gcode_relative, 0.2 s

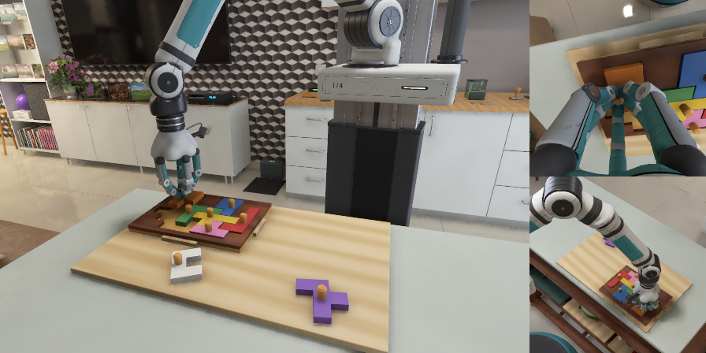R 507 -312 57, -1 -1 -100, 81 58 -1, 9, tips 0 -11 147, 12 -4 146, 8 11 147, -7 10 147, -11 -3 147. Camera 1006 219 376, -79 -47 -38, -50 87 -3

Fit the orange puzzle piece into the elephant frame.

G91 G1 X0.7 Y0.5 Z-3.7 A0.2 B0.3 C-0.3 S0.0
